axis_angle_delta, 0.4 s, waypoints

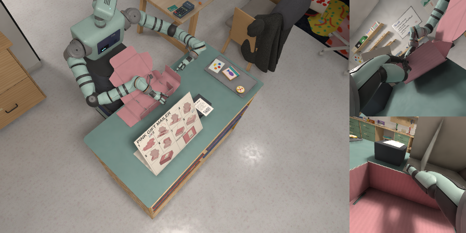R 613 9 846, 16 49 -86, 98 -17 8, 0, tips 54 80 67, 19 68 88, 5 71 93. L 567 233 899, -6 -50 -86, -18 85 -49, 0, tips 28 -65 79, 25 -92 103, 4 -34 54. Base. Camera 1203 -600 2239, -28 36 -89, 73 68 5

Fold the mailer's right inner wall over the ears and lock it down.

right position: -0.1 0.2 -1.1; rotation: 0.91 0.31 -0.28 1.7; thumb: -0.1 0.0 0.0; index: 0.0 0.0 0.0; middle: -0.1 -0.1 0.1
left position: 1.1 -0.6 0.6; rotation: 0.05 -0.69 -0.73 12.4; thumb: 0.0 0.0 0.0; index: 0.1 -0.3 -0.2; middle: 0.0 0.0 0.0
base: 0.0 0.0 0.0
